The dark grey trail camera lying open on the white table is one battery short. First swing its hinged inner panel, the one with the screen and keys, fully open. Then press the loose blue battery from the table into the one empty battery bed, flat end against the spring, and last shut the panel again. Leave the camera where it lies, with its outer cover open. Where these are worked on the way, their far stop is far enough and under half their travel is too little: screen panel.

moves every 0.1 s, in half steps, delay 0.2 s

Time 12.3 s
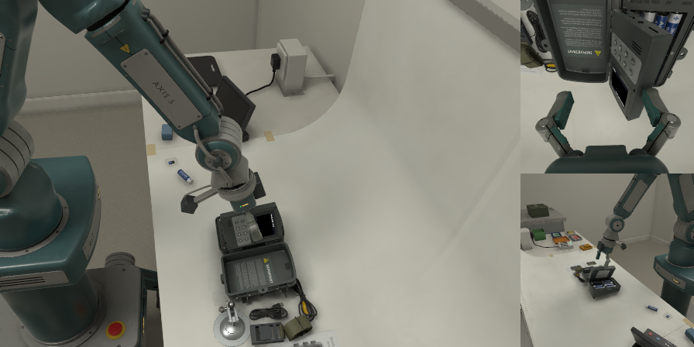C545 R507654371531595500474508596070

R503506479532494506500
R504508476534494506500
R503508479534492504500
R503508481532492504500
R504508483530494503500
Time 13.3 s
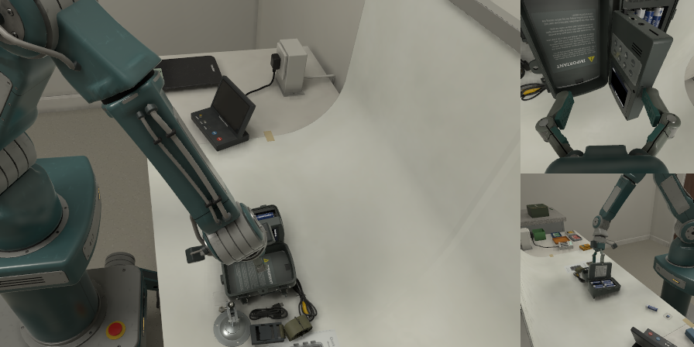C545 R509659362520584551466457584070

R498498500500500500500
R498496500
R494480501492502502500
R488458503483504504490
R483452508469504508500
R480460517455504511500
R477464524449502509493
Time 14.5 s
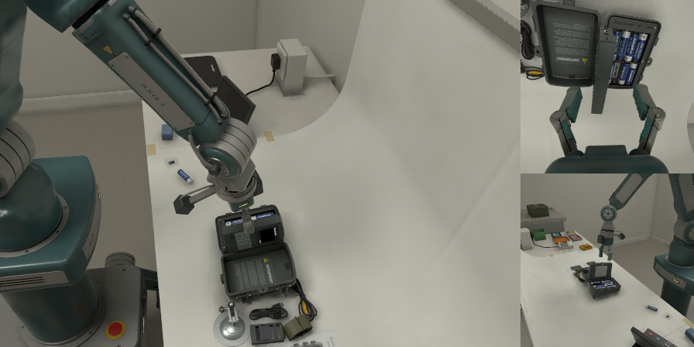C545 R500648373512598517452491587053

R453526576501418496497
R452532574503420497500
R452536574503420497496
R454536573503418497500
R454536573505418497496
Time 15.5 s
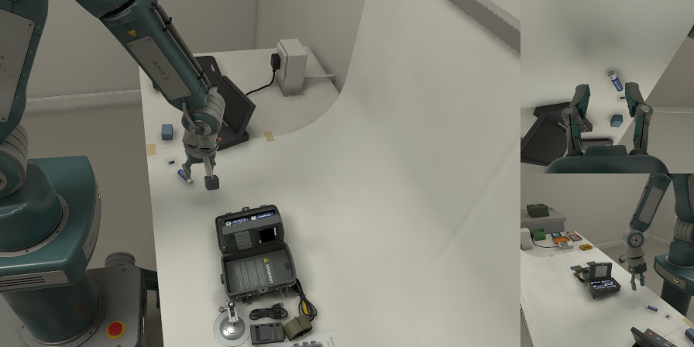C545 R476663413489597520408498461038

R487532514
R495522503502498500500
hold
R498496499500500500500
hold
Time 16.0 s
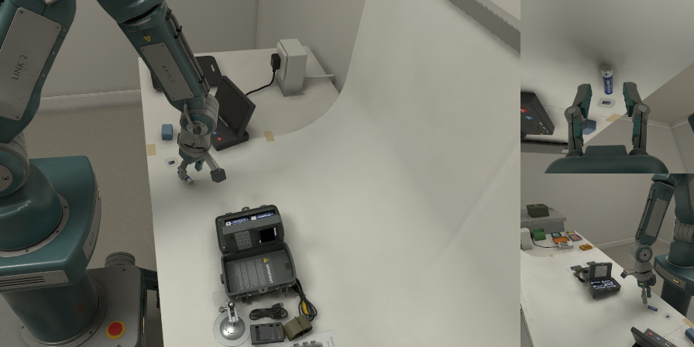C545 R470673423483597517428500431034

hold
R500510498500502500497
R498522499500502500493
R496528501500502500500
R496524501500502500497
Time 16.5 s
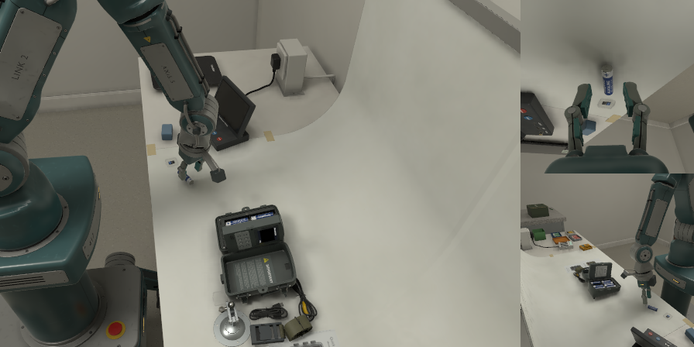C545 R470674423483597517427500431033

R496518501
R496512501
hold
hold
hold
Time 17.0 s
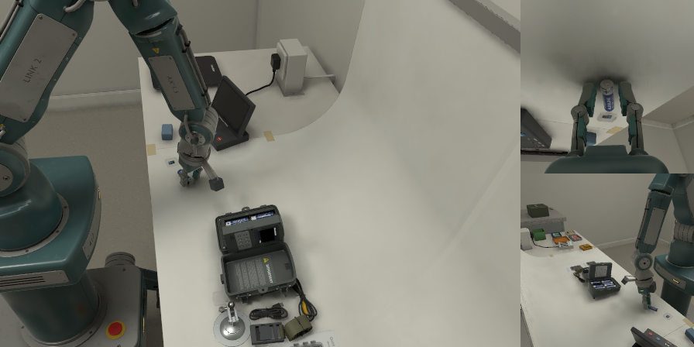C545 R469681424483597517427499432024

R500498498502500500484
hold
hold
hold
hold
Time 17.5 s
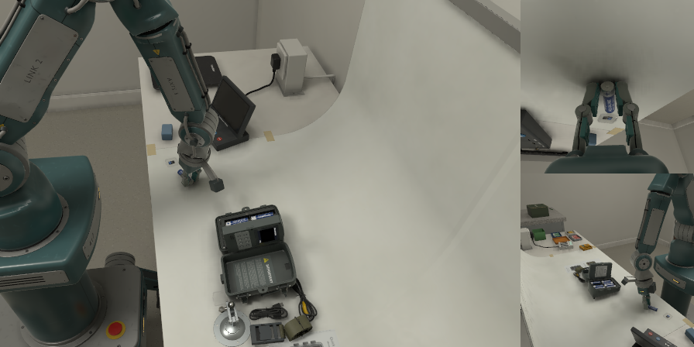C545 R469681424483597518427500432017

hold
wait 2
R499470496
R502444493498508499500
R519436477496538499500
R535444458491566498500
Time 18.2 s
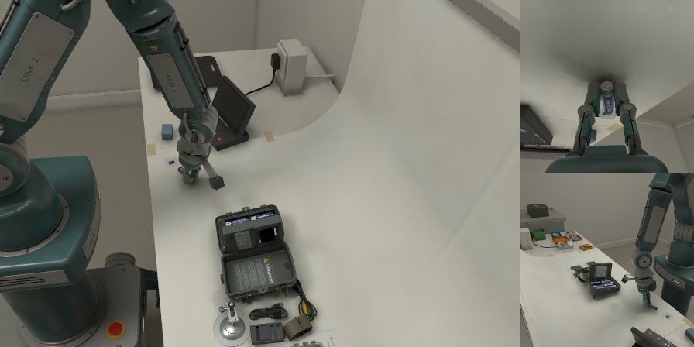C545 R470677423484597518426500433013

R543450448489580499500
R545456448489582499500
R547460449489584499500
R547466447489584499500
R548474445490584500500
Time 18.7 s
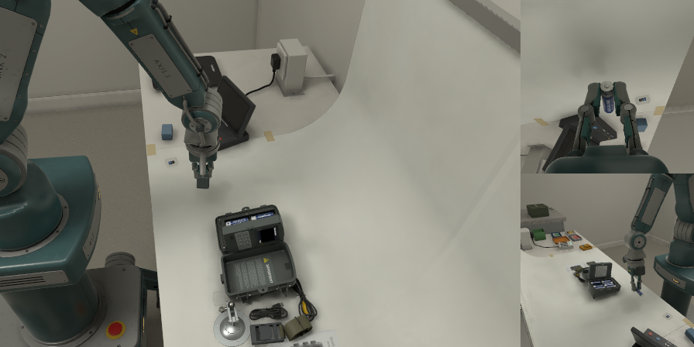C545 R479665413495598517401498484013

R550482444490584502500
R550490442491584504500
R551496440491584506500
R551498440492582508500
R550500442494580508500
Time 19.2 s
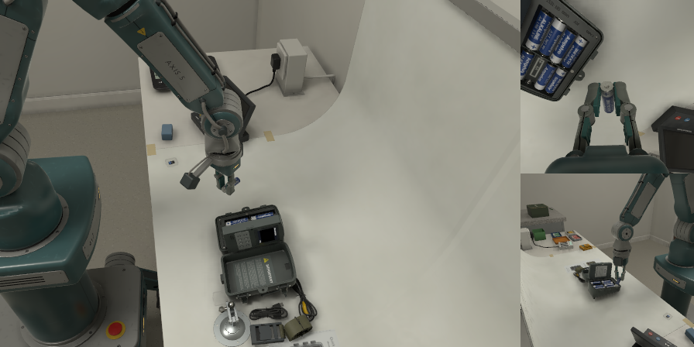C545 R492659399503600507419498559013

R543502450493570506500
R534506461495556503500
R522514474497532503500
R515520486498512500500
R507514494
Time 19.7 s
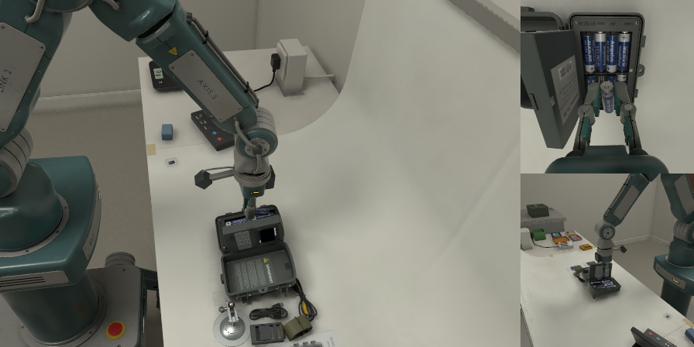C545 R505660385499600500474500597013

hold
hold
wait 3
R498498500
hold
hold
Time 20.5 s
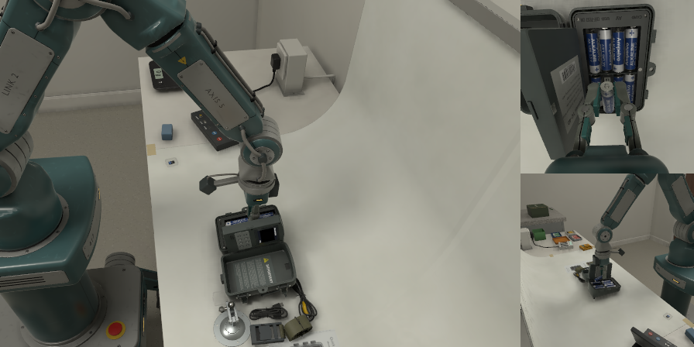C545 R507664383498600499480501598013

hold
R501504498502502500500
R503512497
R504518499
R504518501
R504514499
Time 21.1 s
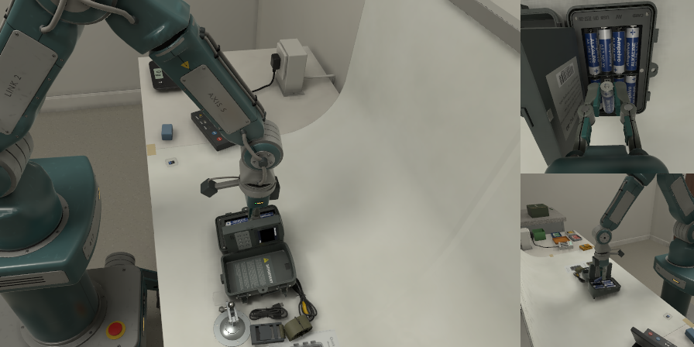C545 R507665383498600500480500598013

R504512499
R504506499500500498500
R502502500500500494500
R500502500501500489500
R500502500504500484500
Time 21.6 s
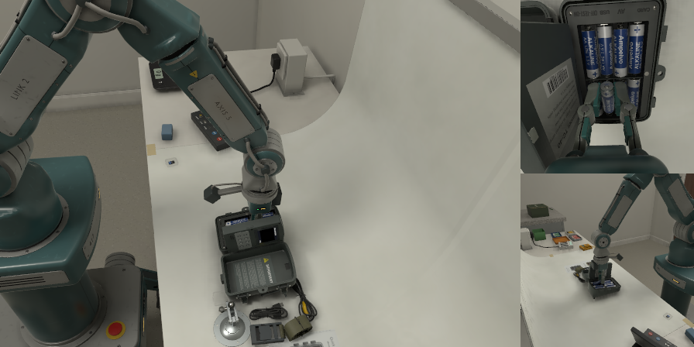C545 R509670383499600500480500598013

R498504500504500483500
R498502499504500483510
R498500499501500489506
hold
hold
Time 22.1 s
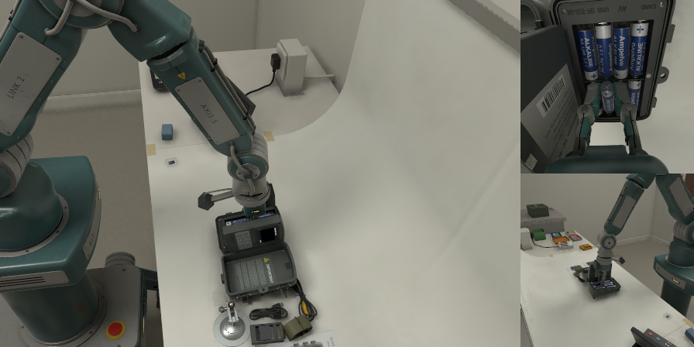C545 R509671383513599503481500598017

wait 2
R498488499
R496478499
R493476498499500496500
R494480500497500495481
R494490500495502495500
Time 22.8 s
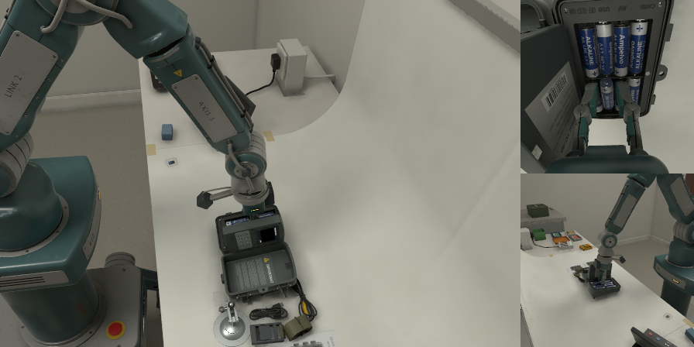C545 R509669383514599502480500598019

R498498500495502495500
R500504498
R500506498
R502508500
R502508500
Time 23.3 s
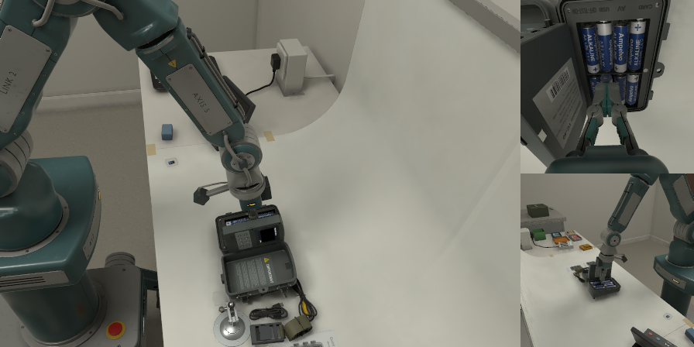C545 R508668383518598499481505598000

R502510500
R504514501
R506520500
R506524500
R504522499
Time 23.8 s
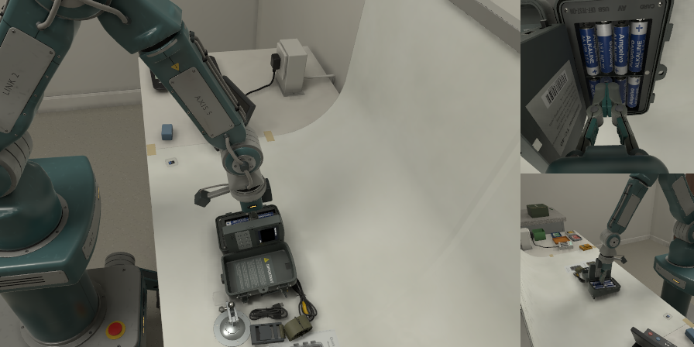C545 R509669383518598499482505598000

R504514499
R502510500
R501512498
R500512498
hold
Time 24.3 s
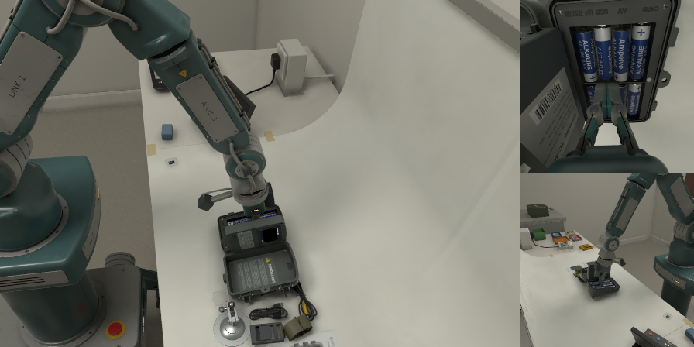C545 R510672384518598499482505598000

hold
R494490501
R491464504500500500510
R488432503502500500509
R488410495502498501525
R493404479504498501500
